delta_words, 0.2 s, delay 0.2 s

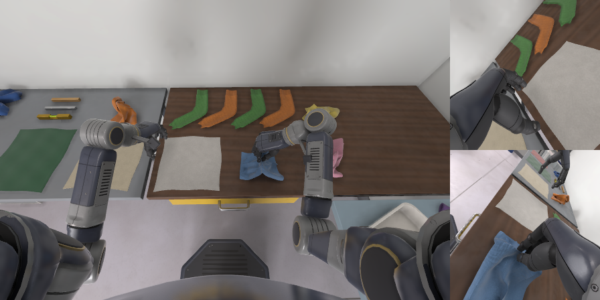R 131 586 337, -10 99 1, -99 -10 9, 0, tips 15 37 125, 21 51 126, 2 49 126, -12 47 122, -27 49 110. L -239 548 367, 0 100 0, -26 0 -97, 74, tips 15 -2 124, 21 -91 125, 4 -91 126, -13 -92 121, -27 -93 108. Base. Head 0 57. Camera 1469, 0 84 54, 100 0 0

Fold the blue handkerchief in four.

R right 1 up 36 near 1 cw 2 tipleft 4 open 1t506543476i497475487m504488493l500501500 L right 0 open 1i500500500m500500500r500500500l500500500 B500500500
